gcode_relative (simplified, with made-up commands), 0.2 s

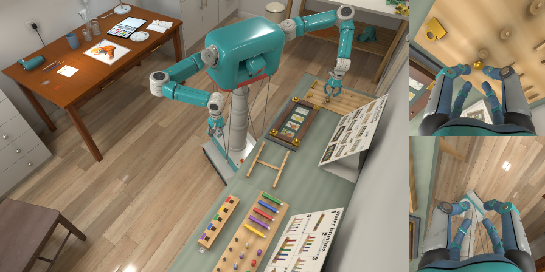R 365 -393 161, 0 -1 -100, -99 -13 1, 36, tips 0 -25 123, 24 0 123, 0 25 123, -25 0 123. L 374 412 77, 0 0 -100, -48 88 0, 32, tips 0 23 123, 22 0 123, 0 -22 123, -22 0 123. Base. Camera 1181 -839 1246, -58 27 -77, 47 88 -4

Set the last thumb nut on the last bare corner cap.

T1 G91 G1 X0.0 Y0.0 Z0.0 A0.0 B0.0 C0.0 S36.6
T2 G91 G1 X1.5 Y2.2 Z-12.6 A0.0 B0.0 C-0.7 S31.7
